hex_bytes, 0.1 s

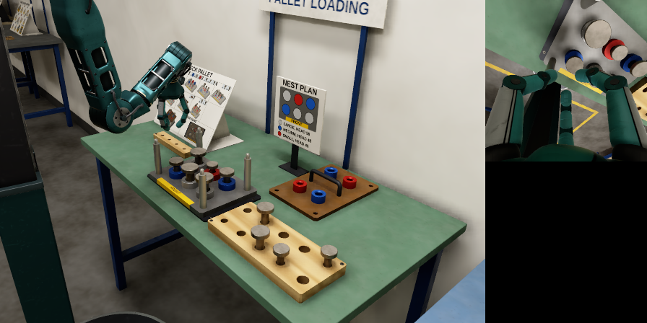R -227 494 1260, 1 100 0, 65 0 -76, 32, tips 0 -24 152, 21 12 152, -21 12 152. Base. Camera 1511, 1 45 90, 100 -1 0

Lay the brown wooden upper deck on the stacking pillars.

800800800800800800C8E8008008008008008008008008007BC8017C1
